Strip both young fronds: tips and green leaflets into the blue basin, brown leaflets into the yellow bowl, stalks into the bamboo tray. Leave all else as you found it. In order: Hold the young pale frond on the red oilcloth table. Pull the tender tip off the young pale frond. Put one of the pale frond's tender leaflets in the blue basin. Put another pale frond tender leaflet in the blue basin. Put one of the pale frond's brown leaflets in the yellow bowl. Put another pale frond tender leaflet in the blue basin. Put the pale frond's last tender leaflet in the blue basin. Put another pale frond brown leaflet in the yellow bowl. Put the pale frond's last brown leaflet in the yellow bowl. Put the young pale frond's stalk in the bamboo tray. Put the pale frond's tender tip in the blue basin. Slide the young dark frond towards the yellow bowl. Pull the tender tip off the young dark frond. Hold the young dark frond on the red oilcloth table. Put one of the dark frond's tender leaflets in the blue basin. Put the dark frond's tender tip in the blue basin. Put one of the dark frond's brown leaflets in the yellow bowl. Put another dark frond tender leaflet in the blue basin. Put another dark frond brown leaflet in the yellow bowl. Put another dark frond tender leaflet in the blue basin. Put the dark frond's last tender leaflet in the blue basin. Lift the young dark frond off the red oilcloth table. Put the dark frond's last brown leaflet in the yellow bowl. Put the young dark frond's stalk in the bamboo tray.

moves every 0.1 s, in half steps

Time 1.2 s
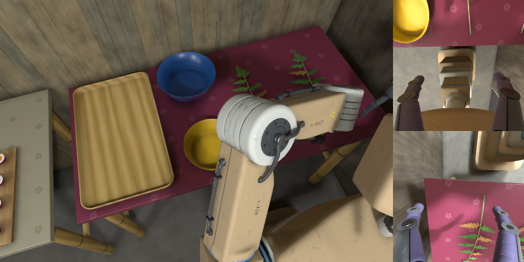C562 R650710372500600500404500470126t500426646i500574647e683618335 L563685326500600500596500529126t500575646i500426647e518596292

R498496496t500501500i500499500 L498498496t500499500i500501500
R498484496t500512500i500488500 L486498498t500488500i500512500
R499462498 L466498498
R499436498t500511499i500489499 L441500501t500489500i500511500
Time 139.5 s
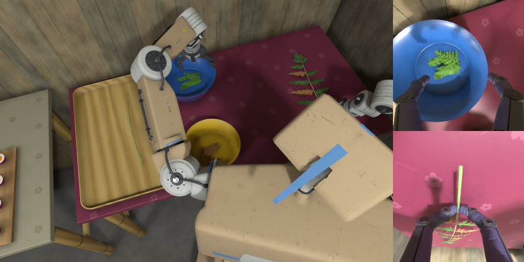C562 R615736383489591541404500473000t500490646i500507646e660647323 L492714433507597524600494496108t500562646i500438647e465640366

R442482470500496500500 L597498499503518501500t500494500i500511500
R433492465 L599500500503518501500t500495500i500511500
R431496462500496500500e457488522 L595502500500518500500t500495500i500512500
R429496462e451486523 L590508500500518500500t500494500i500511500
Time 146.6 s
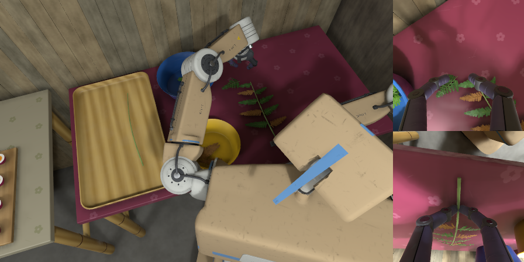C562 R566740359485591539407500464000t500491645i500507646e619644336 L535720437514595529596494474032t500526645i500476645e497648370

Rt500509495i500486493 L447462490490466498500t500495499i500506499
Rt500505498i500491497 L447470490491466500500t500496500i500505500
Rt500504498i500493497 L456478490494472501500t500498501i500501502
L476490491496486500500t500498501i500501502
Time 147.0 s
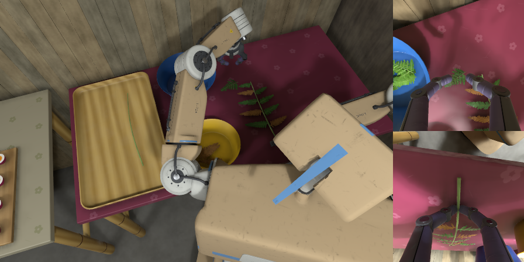C562 R566740359485591539407500464000t500491645i500508646e619644336 L525715436509596526600492496026t500522645i500480646e492644369

Rt500505498 Lt500497501i500502502
L500498496t500496500i500504500
Lt500496500i500505500
Lt500495500i500505500
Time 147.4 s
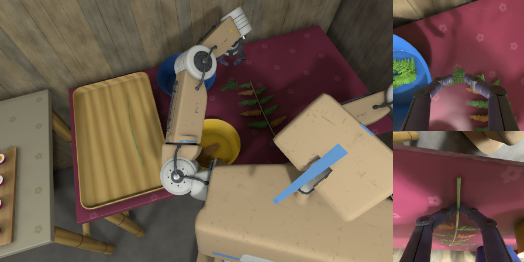C562 R566740359485591539407500464001t500490645i500507646e619644336 L525715436509596525600492496018t500518646i500483647e492644369

Li500505500
Lt500496500i500505500
Lt500496500i500505500
Lt500496500i500505500
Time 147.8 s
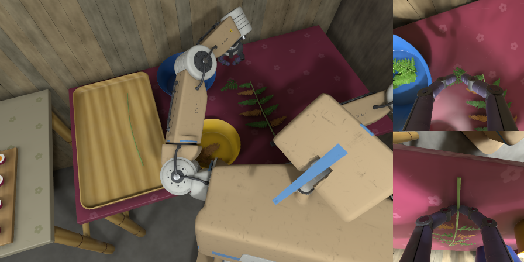C562 R566740359485591539407500464001t500490645i500507646e619644336 L525715436509596525600492496007t500512646i500489647e492644369

Lt500496500i500505500
Lt500496500i500505500
Lt500496500i500505500
Lt500496500
Lt500498499i500504498
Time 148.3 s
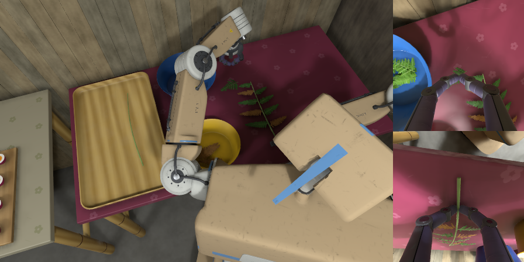C562 R566740359485591539407500464001t500490645i500507646e619644336 L525715436509596525600492496000t500508646i500494647e492644369

Lt500495498i500508496
R502498495 Lt500496498i500507497
R504498489
R506496484
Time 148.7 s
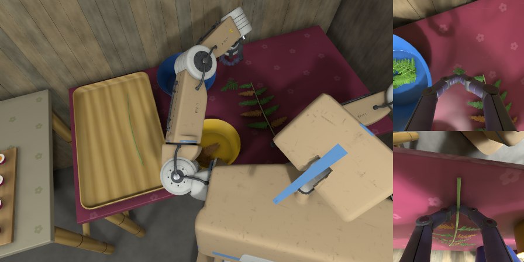C562 R566740358485591539407500464001t500490645i500507646e619644336 L525715436509596525600492496000t500507646i500495647e492644369

R505496482
R504498485 Lt500497499
R503498488 Li500505498
R503498492
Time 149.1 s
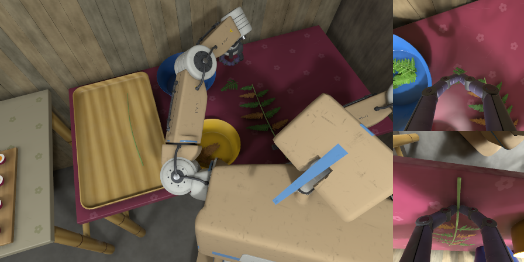C562 R567740355485591539407500464001t500490645i500507646e618643336 L525715436509596525600492496000t500508646i500495647e492644369

R502498495
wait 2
Rt500505498i500494497
Rt500502499i500497499 Lt500498499
Rt500499500i500501500
